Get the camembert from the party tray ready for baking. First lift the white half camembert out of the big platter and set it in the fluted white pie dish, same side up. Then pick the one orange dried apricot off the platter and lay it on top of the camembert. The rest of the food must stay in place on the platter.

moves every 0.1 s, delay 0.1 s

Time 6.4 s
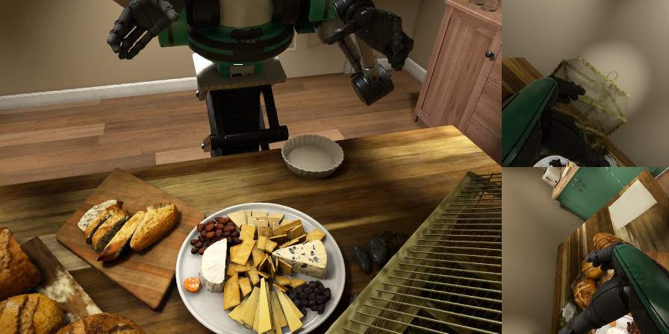C539 R458560416512515402407535494096t515488623i521606624m504606625r487607622l472604602e401529488 L553563409444512418418508557096t515512623i521394624m504394625r487393622l472396602e593629499

hold
Re503495505
Re507487513
Re512482520
R501499501e514480523
R500500500500499498500t500504501i500496501m500496500r500496500l500497502e512484522
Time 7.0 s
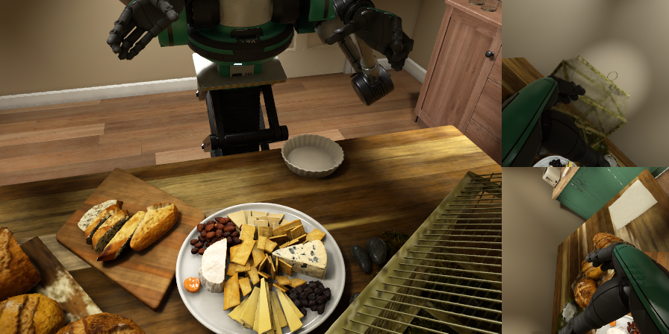C539 R458560415512515402407535494096t515488623i521606624m504606625r487607622l472604602e404525493 L553563409444512418418508557096t515512623i521394624m504394625r487393622l472396602e593629499

R498502496500498492500t500510501i500490501m500490500r500490500l500493504e501494516
R495506492501497485500t500511501i500488501m500488500r500488500l500491504e484510506
R492510486501495476500t500512500i500488500m500488500r500488500l501491504e468527498
R491511482501493469500t500512500i500489500m500488500r500488500l501492503
R491512480500492465500t500508500i500495500m500493500r500494500l500493502
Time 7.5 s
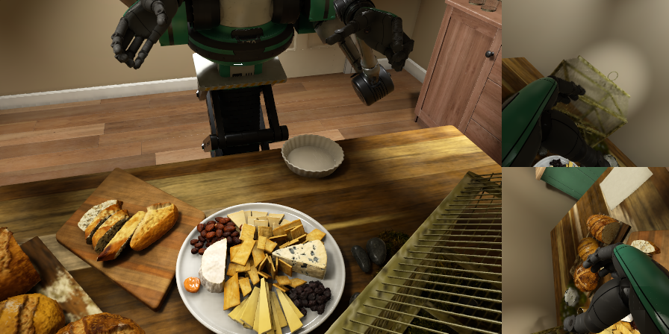C539 R457563411520511403419557489074t515502624i521591626m504592625r488592622l472594607e400526499 L553563409444512418418508557096t515512623i521394624m504394625r487393622l472396602e593629499

R491512481500492464500t500509500i500496500m500497500r500494500l500493501
R491513480499492463500t500501500i500499500m500499500r500499500l500497501
R491512480499493463500t500502500r500496500l500497500
R492511481499493464500t501514499i500493500m500495500
R494509482499493465500t500502500i500497500m500496500
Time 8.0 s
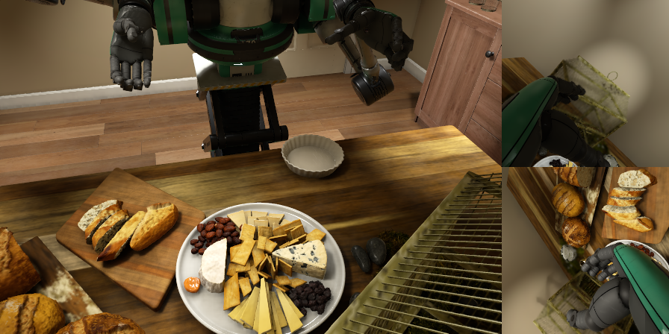C539 R453568401534492406471594481061t515510624i521585626m504586625r488585622l473585609e379558496 L553563409444512418418508557096t515512623i521394624m504394625r487393622l472396602e593629499

R495508482499494464500t500507500i500496500e505604488
R495508482499495463500t499494500i500501500e515589495
R495507483498496462500e520574503
R496506485497496462500e523563506
R498505486497497462500 L500499501
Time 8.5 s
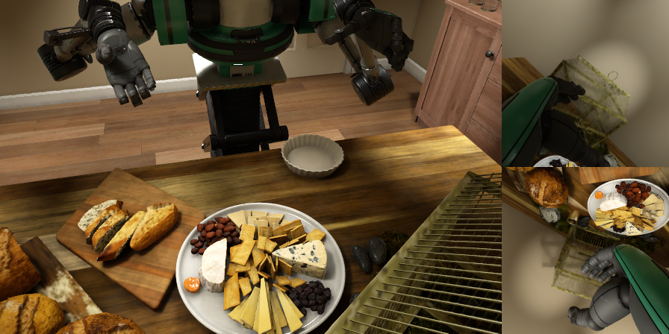C539 R451571392530467410535591478055t515513624i521582626m504583625r488583622l473585609e381605492 L553563409444512418418508557096t515512623i521394624m504394625r487393622l472396602e593629499

R499505486497497462500
R501505487496498461500
R502505488496498462500
R503505490496499462500
R504505491496499462500
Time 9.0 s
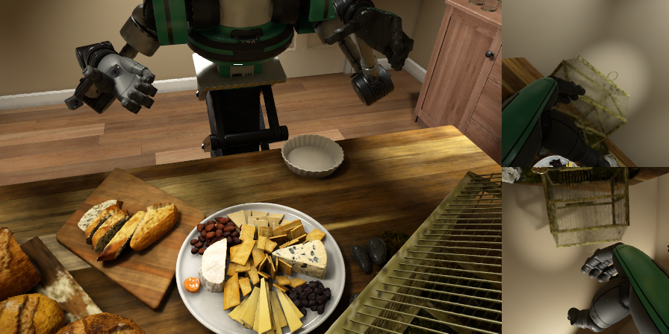C539 R450573386504449414585547476056t515512624i521582626m504583625r488583622l473585609e397631494 L553563409444512418418508557096t515512623i521394624m504394625r487393622l472396602e593629499

R506506492496500462500
R507506492496500462500
R509507493497501462500
R509508494497501462500
R511510495497502462500
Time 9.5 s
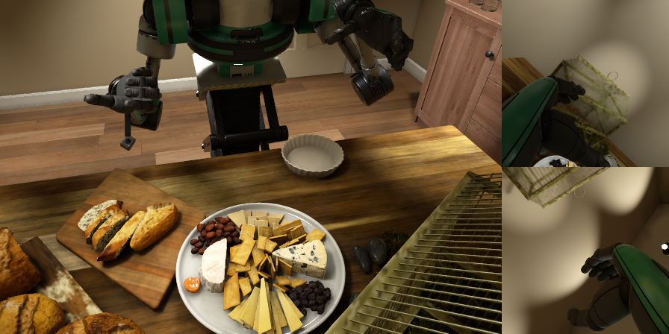C539 R452576382469453417595482475056t515512624i521582626m504583625r488583622l473585609e427648495 L553563409444512418418508557096t515512623i521394624m504394625r487393622l472396602e593629499

R512512496498502462500
R513514496498503462500
R514516496499503462500
R515518496499503462500e533495502
R515520496500503462500e518495496
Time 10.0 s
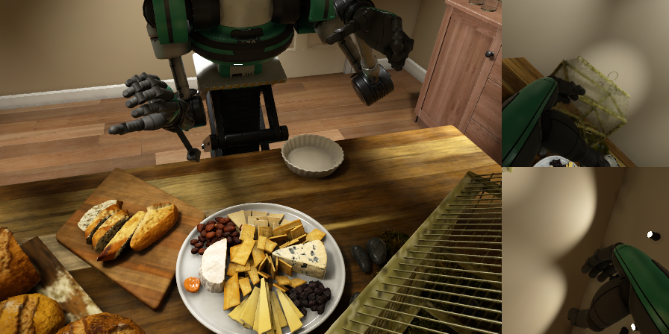C539 R457584379443481420562426473056t515512624i521582626m504583625r488583622l473585609e459651498 L553563409444512418418508557096t515512623i521394624m504394625r487393622l472396602e593629499

R515524496501504462500e508496491
R516527496502505462500e509494487
R518529497502506462500e509492484
R519530497503506462500e511491482
R519532497503507462500e512489481
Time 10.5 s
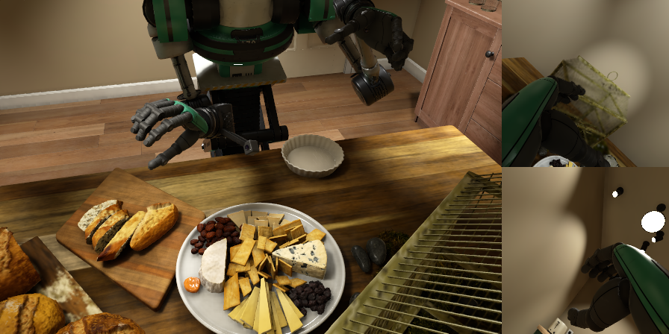C539 R466598378438523425501405470056t515512624i521582626m504583625r488583622l473585609e466648494 L553563409444512418418508557096t515512623i521394624m504394625r487393622l472396602e593629499

R518533496503507462500e512488479
R517532496503508462500e511486478
R517530496504509463500e511485477
R517527497505510463500e510483476
R516526496505510463500e508483477
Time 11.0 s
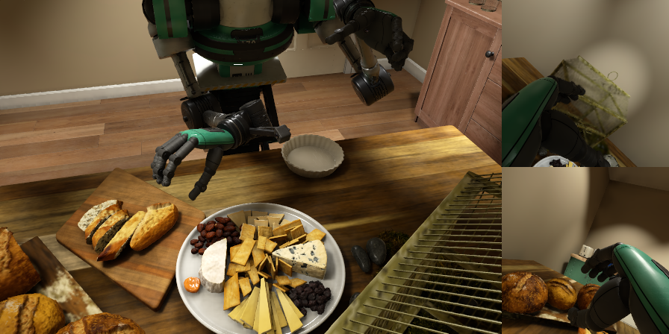C539 R475616376457562434439427470056t515512624i521582626m504583625r488583622l473585609e471642483 L553563409444512418418508557096t515512623i521394624m504394625r487393622l472396602e593629499

R515525496504510463500e505483478
R514524496504511463500e503484480
R513522497504511465500e499486481
R512520497504510468500e497489484
R509516497504507474500e496493488
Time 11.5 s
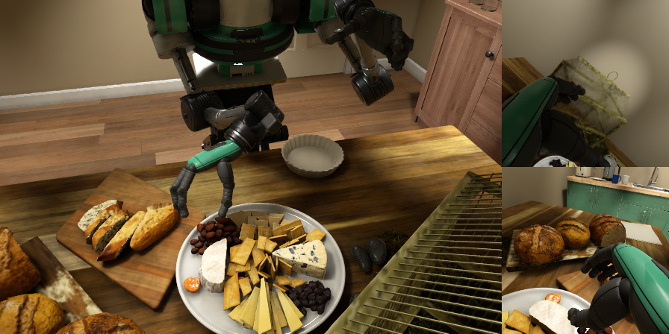C539 R484630374493582444404480482056t515512624i521582626m504583625r488583622l473585609e473634472 L553563409444512418418508557096t515512623i521394624m504394625r487393622l472396602e593629499

R506511498503505481500e496495492
R503505499
R501501500500501497500
hold
hold
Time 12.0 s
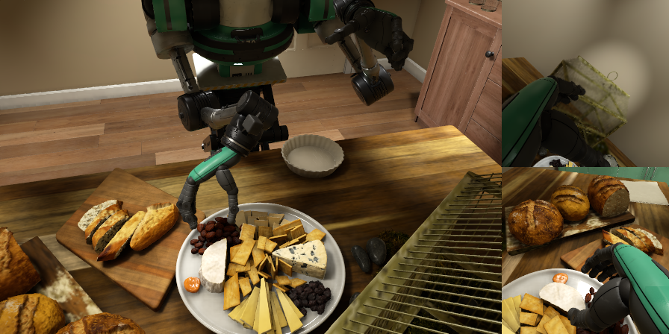C539 R487634373509584446401503489056t515512624i521582626m504583625r488583622l473585609e471632469 L553563409444512418418508557096t515512623i521394624m504394625r487393622l472396602e593629499

R500500499
R500506493e494498494
R500514486e489496489
R499521480e484494486
R499523478500499500500e484491485
R499522481e486491487
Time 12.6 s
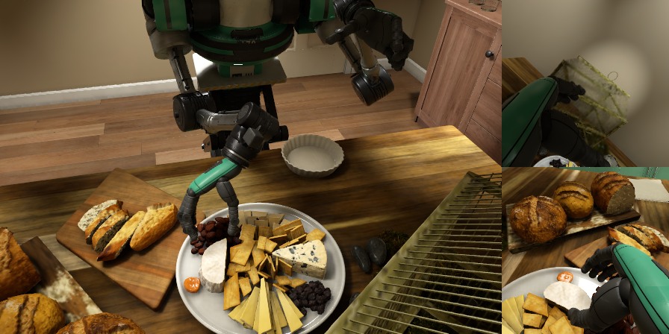C539 R487639369508584446401502489056t515512624i521582626m504583625r488583622l473585609e468630465 L553563409444512418418508557096t515512623i521394624m504394625r487393622l472396602e593629499

R500518487e489493490
R501515492e493496494
R500513494e495498496
R500512496e498499498
R500511497
